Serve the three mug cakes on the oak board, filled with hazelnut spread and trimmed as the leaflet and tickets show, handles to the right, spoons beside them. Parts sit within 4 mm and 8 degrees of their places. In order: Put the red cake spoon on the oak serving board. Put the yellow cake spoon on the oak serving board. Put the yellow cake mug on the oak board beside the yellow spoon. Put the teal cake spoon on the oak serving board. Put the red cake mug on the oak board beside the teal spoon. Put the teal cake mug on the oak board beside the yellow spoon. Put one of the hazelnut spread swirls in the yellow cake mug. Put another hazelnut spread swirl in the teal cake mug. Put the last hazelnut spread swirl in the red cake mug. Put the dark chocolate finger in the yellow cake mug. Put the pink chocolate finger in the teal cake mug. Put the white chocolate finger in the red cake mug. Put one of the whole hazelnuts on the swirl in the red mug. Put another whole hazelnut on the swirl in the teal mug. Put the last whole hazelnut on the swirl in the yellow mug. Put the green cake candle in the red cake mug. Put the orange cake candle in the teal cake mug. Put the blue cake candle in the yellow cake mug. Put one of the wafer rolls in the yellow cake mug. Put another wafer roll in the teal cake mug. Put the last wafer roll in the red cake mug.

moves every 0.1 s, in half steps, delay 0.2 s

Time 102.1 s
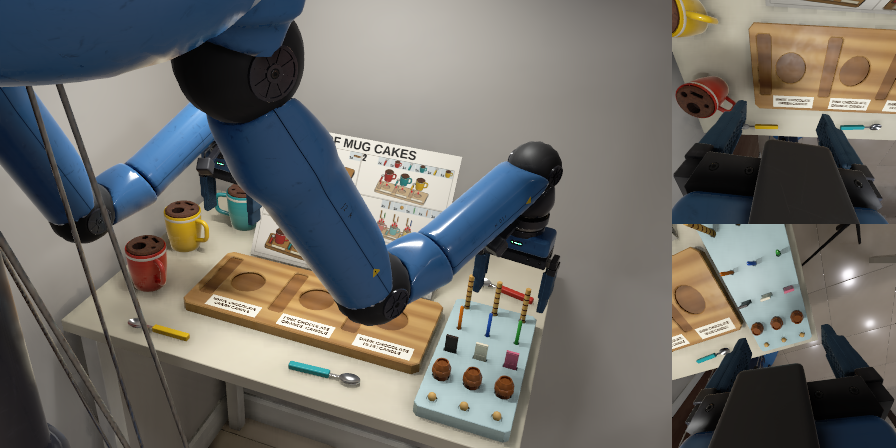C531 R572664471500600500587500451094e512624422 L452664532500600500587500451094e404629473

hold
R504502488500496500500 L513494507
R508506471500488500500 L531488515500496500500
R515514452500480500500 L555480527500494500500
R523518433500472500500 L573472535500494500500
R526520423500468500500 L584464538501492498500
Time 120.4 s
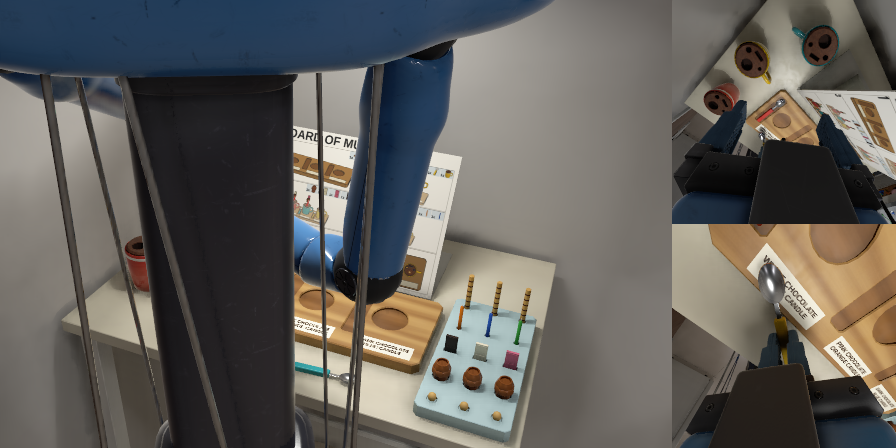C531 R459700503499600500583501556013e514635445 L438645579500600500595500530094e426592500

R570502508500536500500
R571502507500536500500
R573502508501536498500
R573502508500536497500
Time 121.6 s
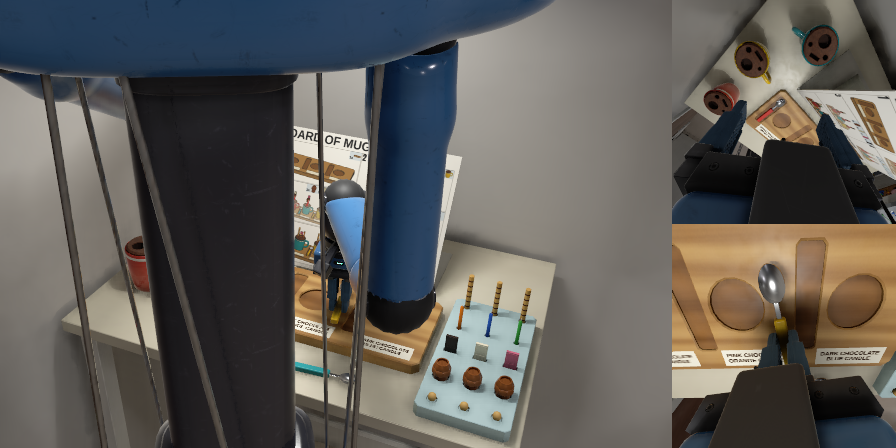C531 R506701509499600500597501475013e522635430 L438645578500600500596500530094e426592500

R512502501500506500500
hold
hold
hold
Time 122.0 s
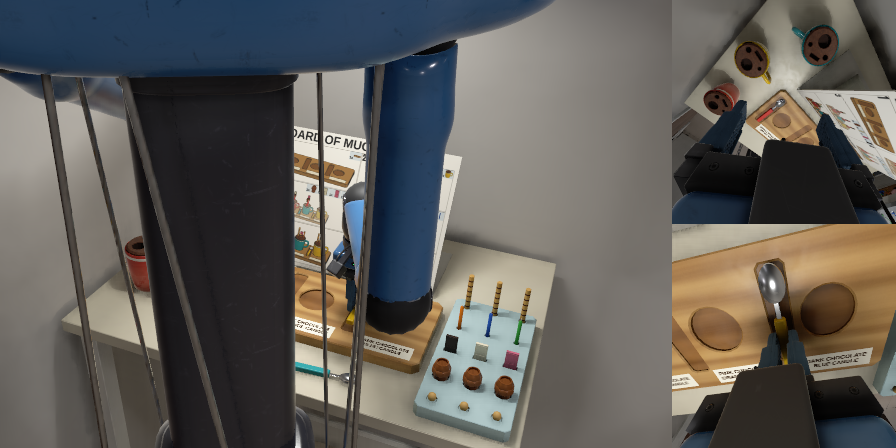C531 R513702510499600500593501463013e521635430 L438645579500600500596500530094e426592500

R498508499
R497516498
R498516499
R500512500
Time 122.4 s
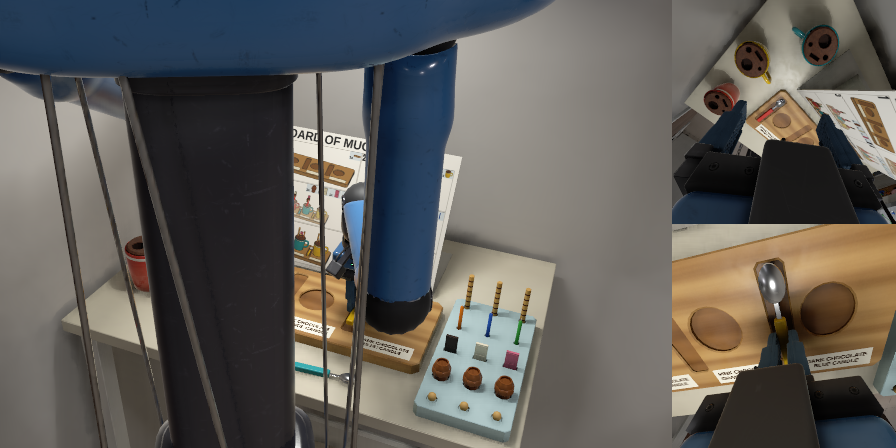C531 R513703509500600500593500464013e521635430 L438645578500600500596500530094e426592500

R500508500
hold
R500500500
hold
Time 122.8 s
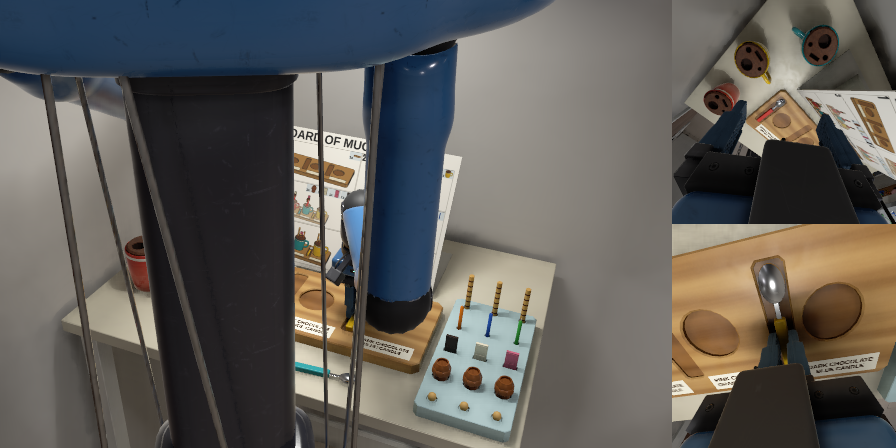C531 R513706509500600500593500464013e521635431 L438645579500600500596500530094e426592500

hold
R500500500500500500510
R500500500500500500509
hold
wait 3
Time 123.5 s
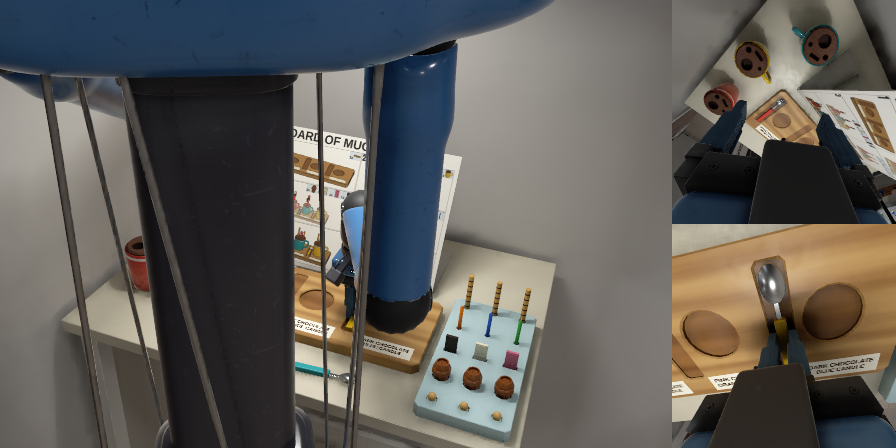C531 R513706509500600500593500464021e521635431 L438645578500600500596500530094e426592500

R501496498 L497500498
R502484494 L481502482506500502500
R504470488 L464506462510500503500
R507462473503500500500 L446512444515500503500
R512456459 L435512433518500506500
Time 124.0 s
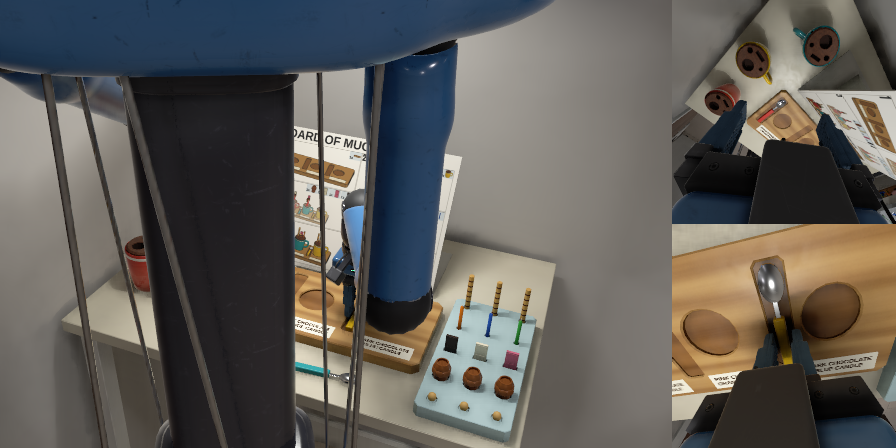C531 R513704509500600500593500464022e521635430 L437645577499600502596500530094e425596498

R513458458501502498500 L432514424520500507500
R510464465502502497500 L429514424520500507500
R508480479501500498500 L439512437517500507500
L455510456513500507500
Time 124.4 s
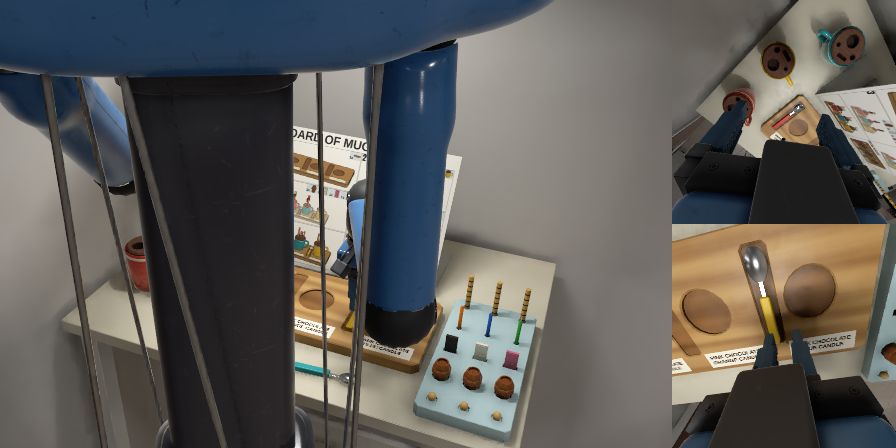C531 R516695502500600502593501463022e521634421 L424648564496599515596499530094e419616480

R502500501 L475506477
L490504493
L500502500500500500500
hold
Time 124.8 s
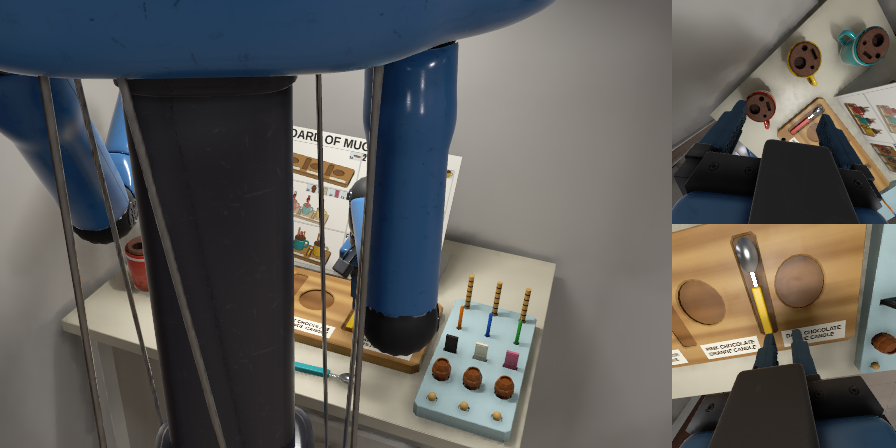C531 R516693499501600502593500463022e521633418 L414650553492597525596500529094e415625466

hold
L500498497 B500502496
B500505486
B501508474
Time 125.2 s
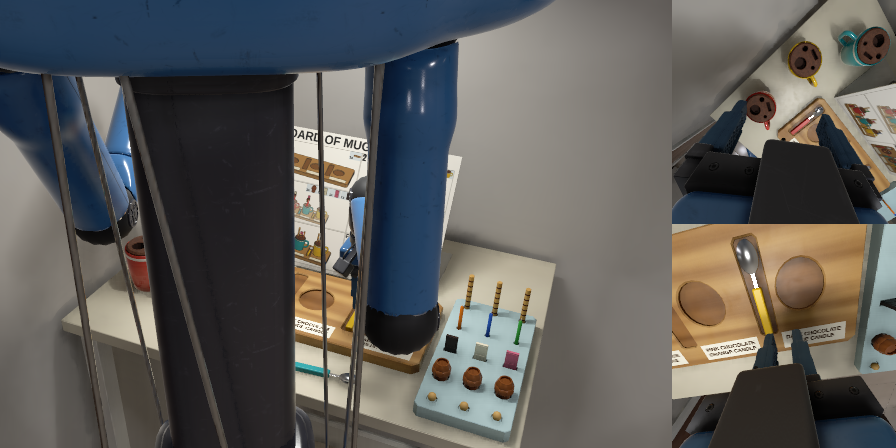C531 R517693499501600502593500463022e521633418 L414650553492597525596500529094e415625465

B502511463
B502515452
B502518443
B503520436
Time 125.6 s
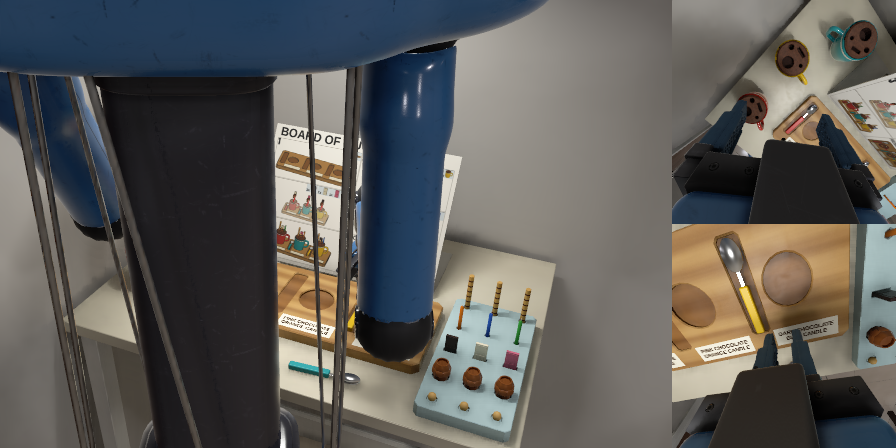C531 R520693495501600502590500456022e518633414 L421650556494597525598500522094e416625469

B503521430
B504523426
B504523424
B504523424
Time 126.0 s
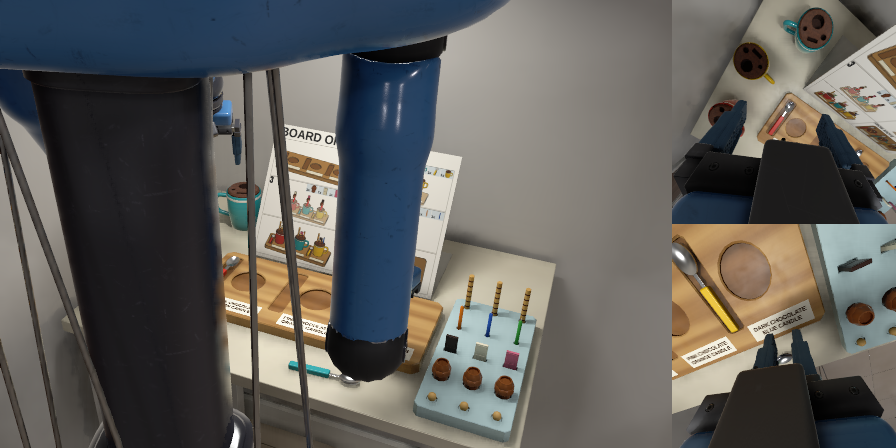C531 R526693484501600502580500440022e509633405 L441650563499597526600500503094e419625479

B503523426
B503522429
B503520435
B503518443
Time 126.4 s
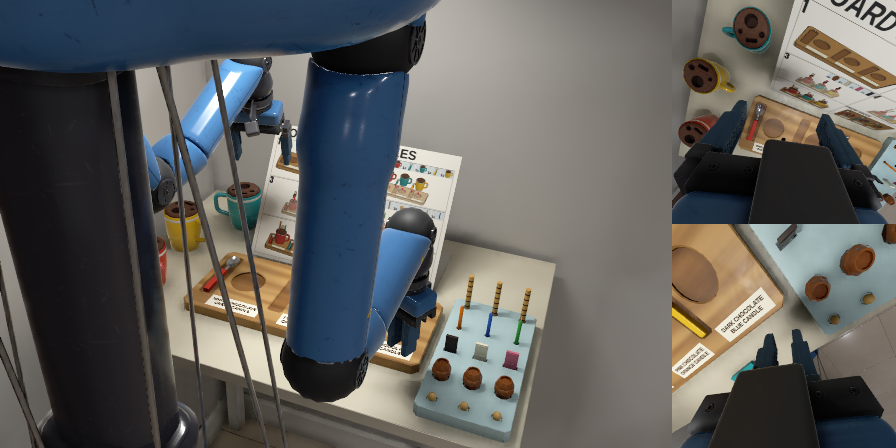C531 R531693470502600502564500423022e496633397 L467650567505597525598500480094e426625489

B502515451
B502512461
B501508472
B500505484
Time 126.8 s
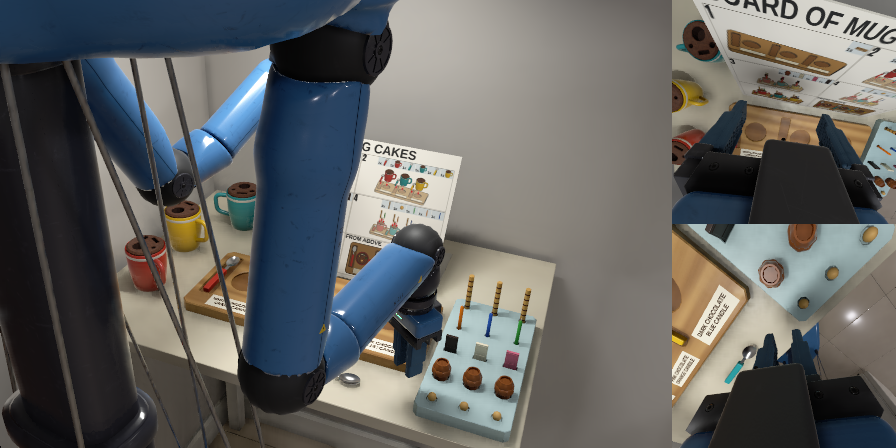C531 R532693458502600501549500413022e485633392 L486650565510597524593500463094e432625496

hold
hold
hold
hold
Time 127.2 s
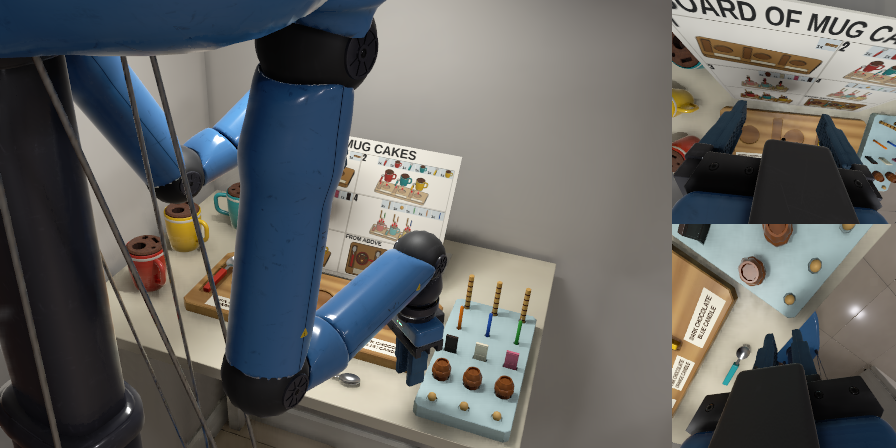C531 R533693455502600501544500410022e482633391 L493650564511597523590500457094e435625498

hold
L477510505497494500500
L449522510496486502500
L422532516493478503500
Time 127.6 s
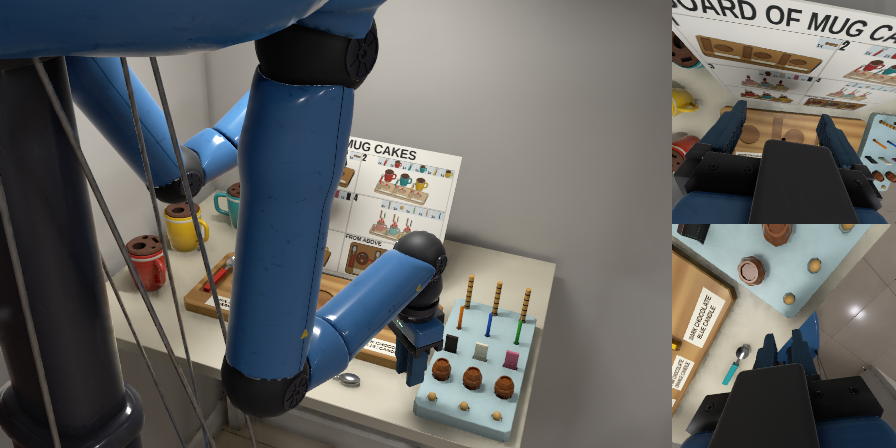C531 R533693455502600501544500410022e482633391 L493650563511597523590500457094e435625498

L407536520490474503500
L402540521490472503500
L400542519490472503500
L403542519492472501500
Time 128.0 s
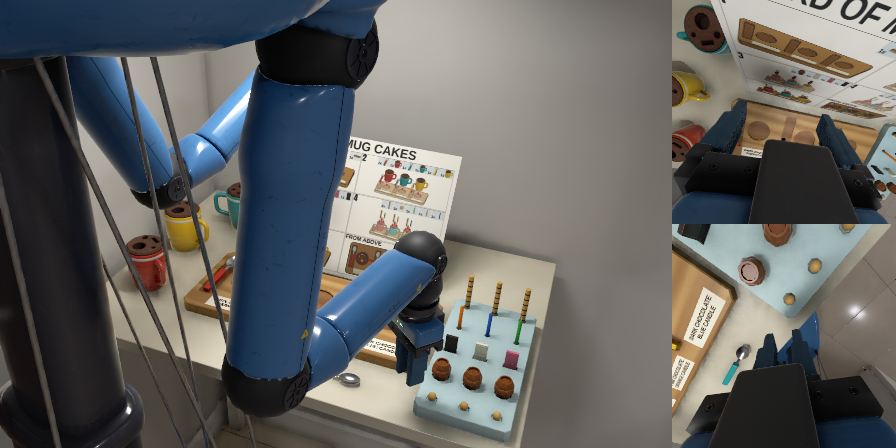C531 R533693455502600501544500410022e482633391 L477656567506598520596500472094e428628497

L404542520492472501500
L403542519492472501500
L403540519492472501500
L403542519490472500500
